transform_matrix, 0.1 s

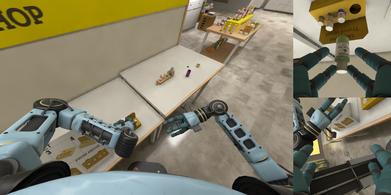R 294 -94 1086, -33 85 -41, 15 -38 -91, 99, tips 19 -58 131, 19 58 131, -19 58 131, -19 -58 131. L 340 145 1012, 62 30 -72, -43 90 0, 43, tips 18 29 131, 19 -30 131, -19 -17 130, -19 16 131. Base. Camera 128 4 1542, 61 4 -79, 7 -100 0
right matrix: 0.931 0.150 -0.334 0.294 0.366 -0.377 0.851 -0.094 0.002 -0.914 -0.406 1.086; gripper: 0.099; thumb: 0.019 -0.058 0.131; index: 0.019 0.058 0.131; middle: -0.019 0.058 0.131; ring: -0.019 -0.058 0.131
left matrix: -0.651 -0.434 0.623 0.340 -0.313 0.901 0.301 0.145 -0.692 0.001 -0.722 1.012; gripper: 0.043; thumb: 0.018 0.029 0.131; index: 0.019 -0.030 0.131; middle: -0.019 -0.017 0.130; ring: -0.019 0.016 0.131
base: 0.000 0.000 0.000

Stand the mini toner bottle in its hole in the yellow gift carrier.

right matrix: 0.931 0.151 -0.334 0.294 0.366 -0.379 0.850 -0.094 0.002 -0.913 -0.407 1.086; gripper: 0.100; thumb: 0.019 -0.057 0.131
left matrix: -0.654 -0.410 0.635 0.320 -0.288 0.912 0.292 0.159 -0.699 0.008 -0.715 0.970; thumb: 0.018 0.030 0.132; index: 0.019 -0.030 0.132; middle: -0.019 -0.003 0.125; ring: -0.019 0.002 0.125
